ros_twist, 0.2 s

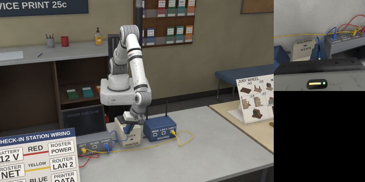R 574 25 142, -16 -34 -93, 29 -91 28, 5. Base. Camera 1823 -50 920, -91 9 -40, 10 100 1

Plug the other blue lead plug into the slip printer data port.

twist: {linear: {x: 0.020, y: 0.067, z: -0.083}, angular: {x: 0.10, y: -0.04, z: 0.10}}
gripper: {position: 0.000}
cmd_vel: {linear: {x: 0.000, y: 0.000}, angular: {z: 0.00}}
